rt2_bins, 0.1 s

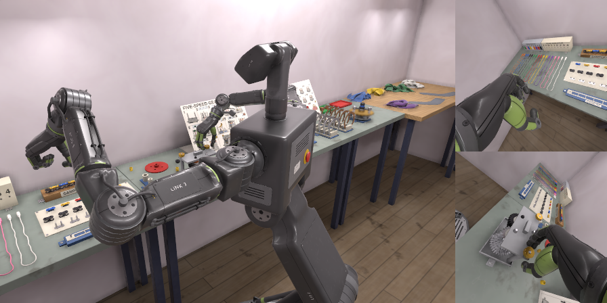R 480 -307 154, 0 0 -100, 41 91 0, 37, tips 15 20 124, 24 73 126, 7 72 126, -10 40 66, -22 39 60. L 459 432 376, 9 -15 -98, -86 -50 0, 23, tips 17 -20 107, 16 -73 108, 6 -44 74, -10 -40 66, -22 -39 60. Base. Camera -314 852 769, 46 -78 -42, -86 -50 -1

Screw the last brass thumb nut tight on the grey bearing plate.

0 128 128 128 128 128 128 156 128 128 128 128 128 128 128 128 128 128 128 128 128 128 128 128 128 128 128 128 128 193 128 128 128 128 128 128 128 128 128 128 128 128 128 128 128 128 128 128
